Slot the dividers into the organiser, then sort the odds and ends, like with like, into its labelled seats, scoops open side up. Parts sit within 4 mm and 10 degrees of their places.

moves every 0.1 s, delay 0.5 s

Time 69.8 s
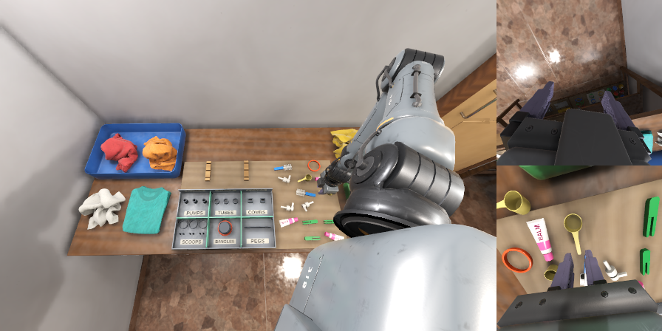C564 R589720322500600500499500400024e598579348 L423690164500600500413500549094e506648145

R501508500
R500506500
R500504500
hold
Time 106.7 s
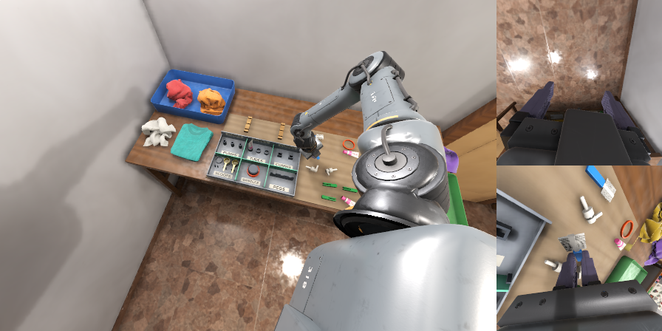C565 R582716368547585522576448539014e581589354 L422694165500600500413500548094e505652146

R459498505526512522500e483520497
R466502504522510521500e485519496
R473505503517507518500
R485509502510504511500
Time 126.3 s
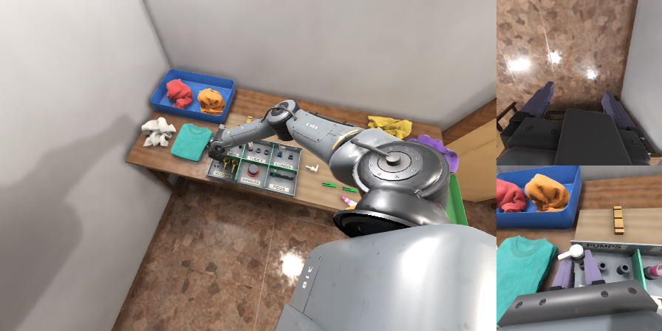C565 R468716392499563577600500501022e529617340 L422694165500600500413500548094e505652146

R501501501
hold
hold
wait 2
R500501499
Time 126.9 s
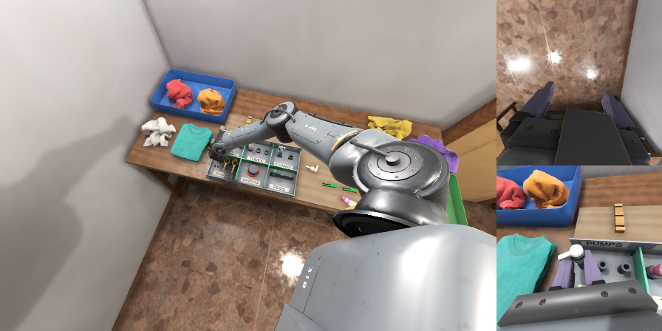C565 R468717393499564577600500502022e529617340 L422694165500600500413500548094e505652146

R500504499
R500507500
hold
R500501500
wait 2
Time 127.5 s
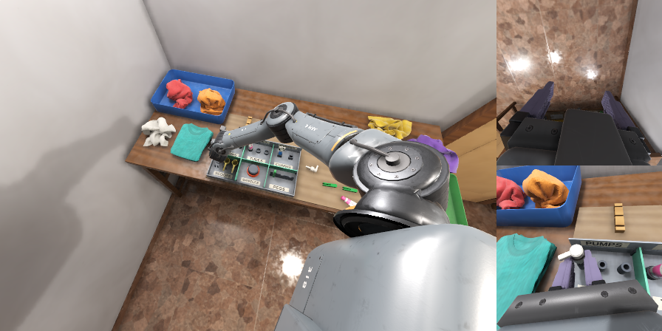C565 R468717392499564577600500502022e529618339 L422694165500600500413500548094e505652146

R500505500
R500509500
R500510499
R500510499
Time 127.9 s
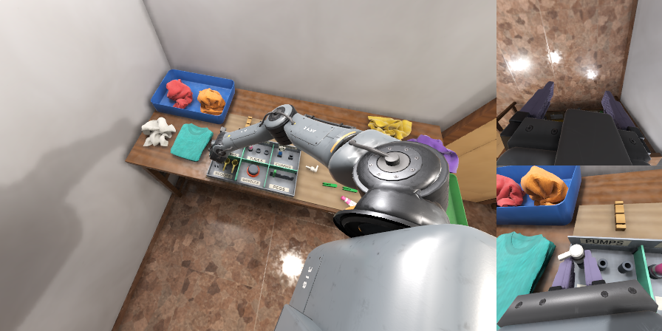C565 R468719392499564577600500502022e528618339 L422694165500600500413500548094e505652146

R501508500
R500506500500500500510
R500504500500500500507
hold
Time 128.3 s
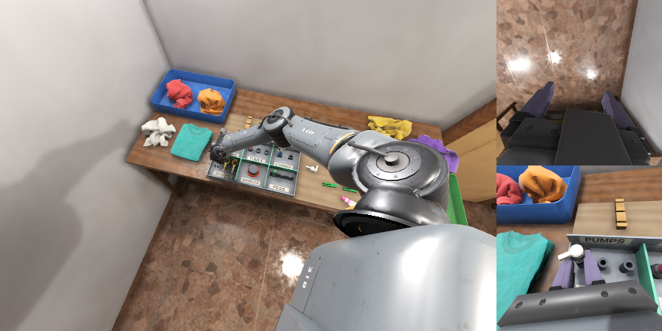C565 R468722392499564577600500502022e526620336 L422694165500600500413500548094e505652146

hold
hold
hold
hold
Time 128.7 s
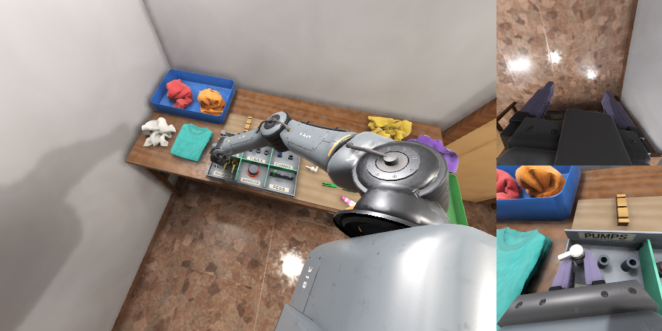C565 R468725392499563577600500502025e525622334 L422694165500600500413500548094e505652146

hold
hold
hold
hold
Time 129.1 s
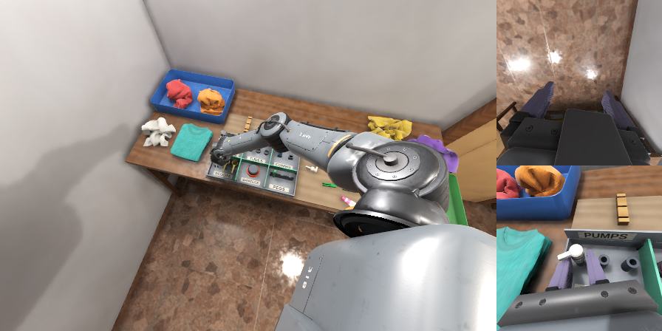C565 R468725392499563577600500502029e525622334 L422694165500600500413500548094e505652146

R500499500
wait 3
R500495491
R501489481
R506480475499501501500
R514474472498502504507
R531476475497506512500
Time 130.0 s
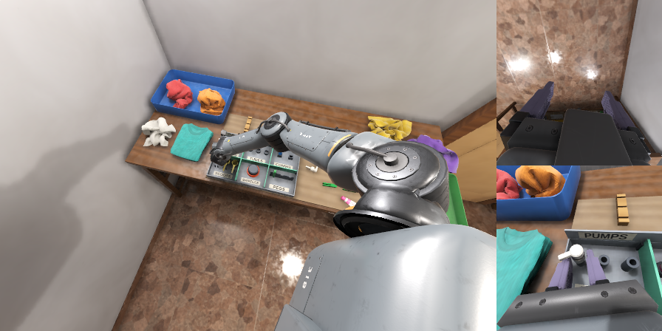C565 R468724392499563577600500502029e525622334 L422694165500600500413500548094e505652146

R548482480495510520500
R558490483493513526500
R560495485490516530500
R561498485488517531500
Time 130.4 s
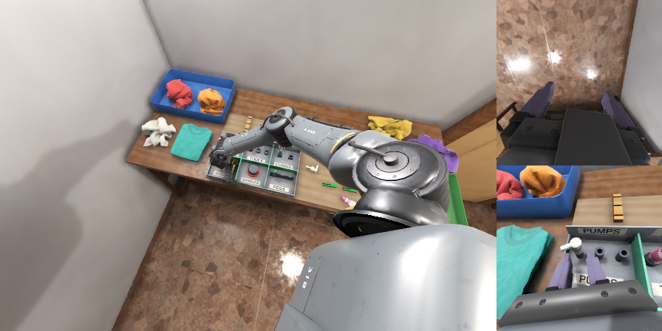C565 R470718383498564577600502501029e535618342 L422694164500600500413500548094e505652146

R561498486487517530500
R561499487485518529500
R560500488484518529500
R559500488484518528500
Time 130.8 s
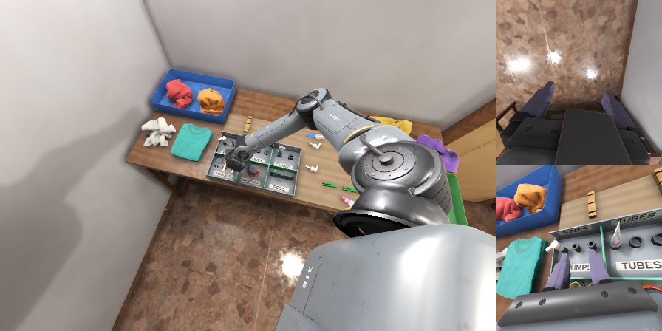C565 R491711374488569572593533484036e562607351 L422694165500600500413500548094e505652146

R559500488483519526500
R559501488481519525500
R559502488480519524500
R560503488478519523500
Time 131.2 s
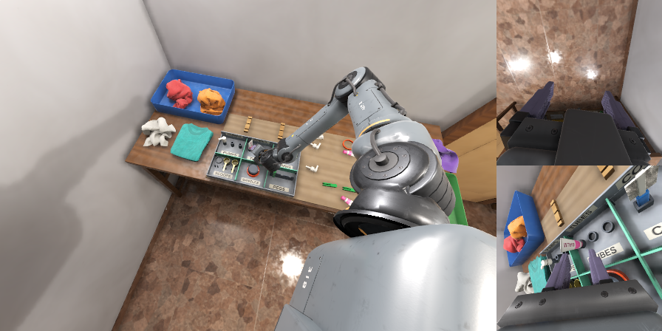C565 R517710368474574561561562451036e583595352 L422694165500600500413500548094e505652146

R560504488477519522500
R558506488476520521500
R554509488476519519500e501519495
R544514490478517516500e498528494
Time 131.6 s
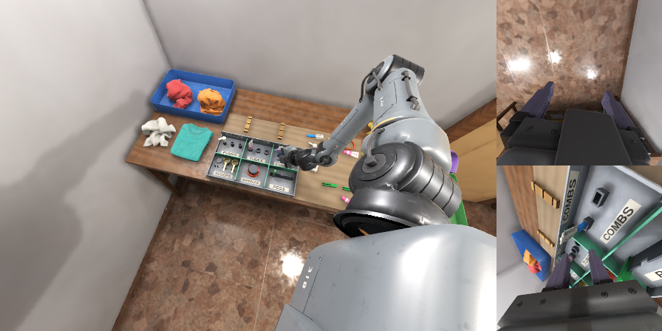C565 R544710363460577550517560422036e594586349 L422694165500600500413500548094e505652146

R532517493482514513500
R519519494489508507500
R508518497495504503500
R501512500498502501500
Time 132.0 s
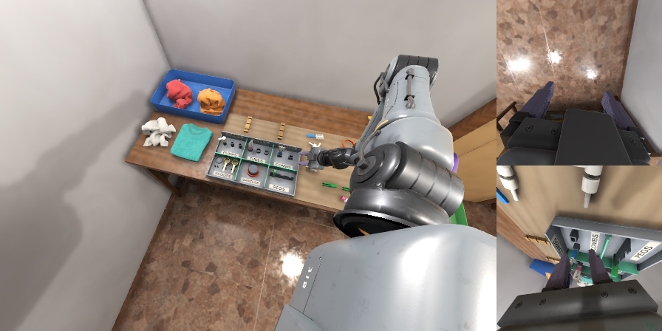C565 R570712358448577536476527407036e597588347 L422694165500600500413500548094e505652146

hold
hold
hold
R500507501
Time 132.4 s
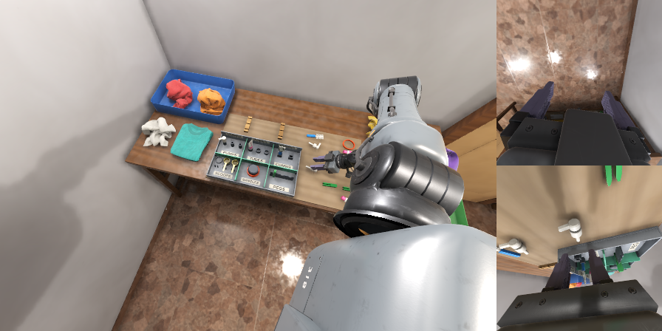C565 R582719354441575528458501409036e597601343 L422694164500600500413500548094e505652146

R499514501
R499516500
R500516500
R500513500
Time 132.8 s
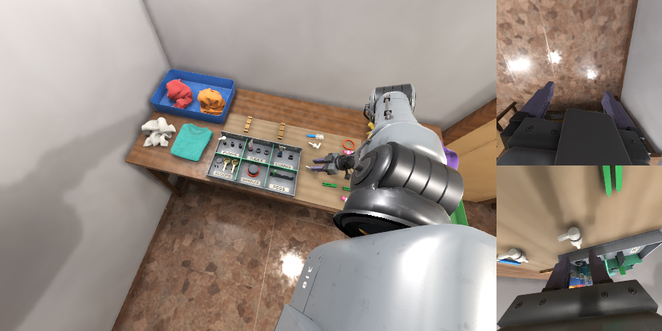C565 R583721354441575528457500410036e597601343 L422694165500600500413500548094e505652146

R500508500
R500504500
hold
R500500500
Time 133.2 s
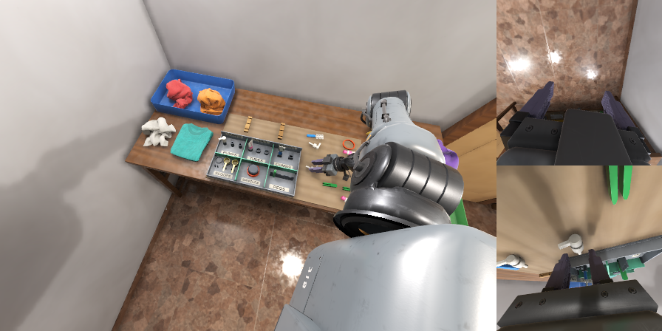C565 R582727355441575528457500410036e596608340 L422694165500600500413500548094e505652146

R500500500500500500480
hold
hold
hold
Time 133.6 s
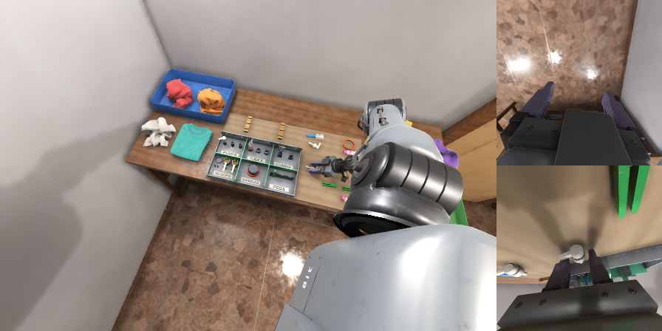C565 R582730355441575528457500410036e596610339 L422694165500600500413500548094e505652146

hold
hold
hold
R500499500500500500492
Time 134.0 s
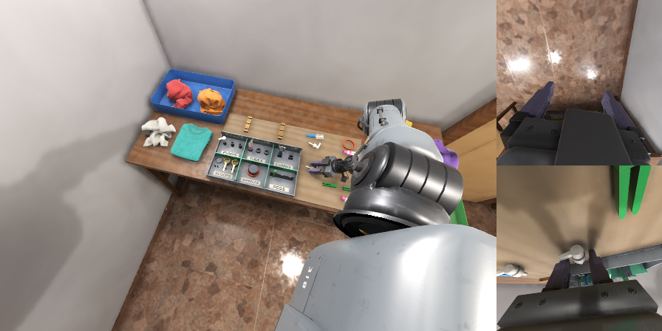C565 R582730355441575528457500410032e596610339 L422694165500600500413500548094e505652146

hold
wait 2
R500489500
R500476500
R499463503502499499500
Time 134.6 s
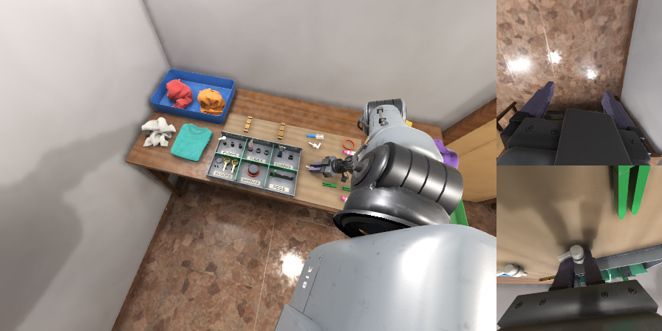C565 R582730355441576528457500410022e596610339 L422694165500600500413500548094e505652146

R494455504505496496500
R479454508512492491500
R463458513518488486500
R450469516521485481500
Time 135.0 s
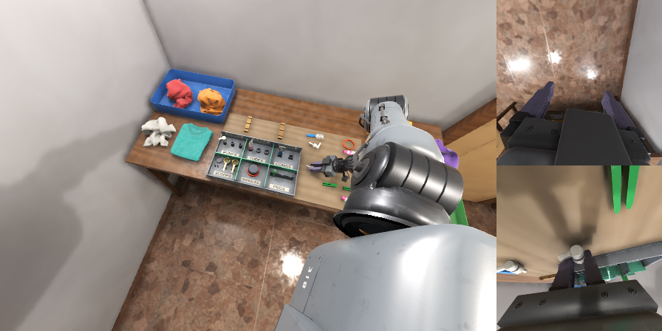C565 R582725355441576528457500410022e597605341 L422694164500600500413500548094e505652146

R444480517522483477500
R442489518521482475500
R441493520520482474500
R441496520518482473500
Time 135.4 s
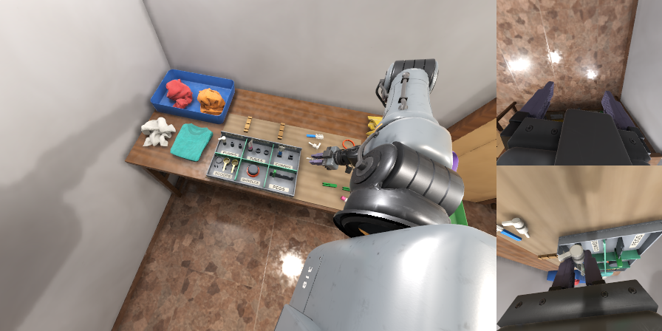C565 R574706359448578536469522408022e599580348 L422694165500600500413500548094e505652146

R441498519517482471500
R442499520515482470500
R442500520514483470500e460536511
R446500519512485471500e452539509
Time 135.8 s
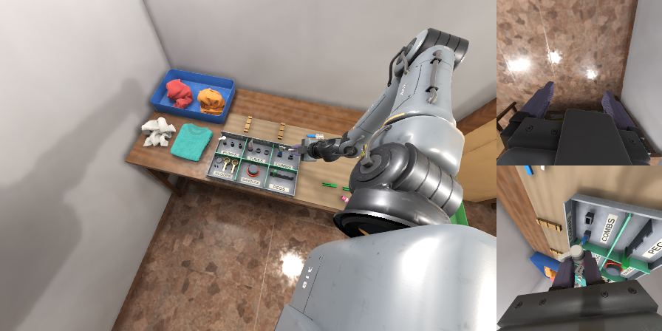C565 R548699367466579550508556417022e598573349 L422694165500600500413500548094e505652146

R450500517509487473500e450541504
R453503516507488472500
R448506517507487468500
R444509517505487467500
